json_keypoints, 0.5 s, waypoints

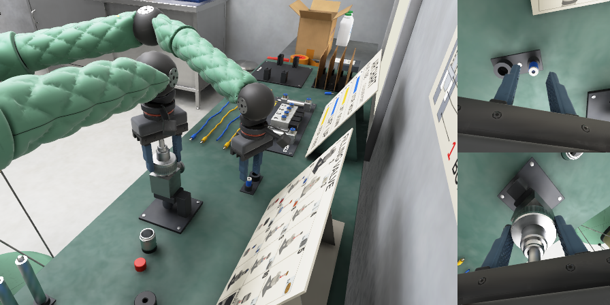R 711 -58 936, 0 0 -100, -77 -63 0, 59. L 917 35 844, 0 0 -100, -71 -71 0, 39. Camera 871 -671 1378, -1 83 -56, 100 4 3
{"right": {"points": [710.6, -58.1, 1056.0, 741.1, -32.6, 936.1, 680.3, -82.5, 935.8]}, "left": {"points": [917.5, 34.7, 963.6, 896.7, 14.1, 843.6, 938.2, 55.8, 843.6]}}

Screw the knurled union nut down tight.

{"right": {"points": [708.9, -59.4, 1056.3, 740.8, -72.7, 936.3, 678.0, -45.0, 936.2]}, "left": {"points": [917.6, 34.6, 963.9, 896.6, 13.9, 843.9, 938.2, 55.6, 843.9]}}
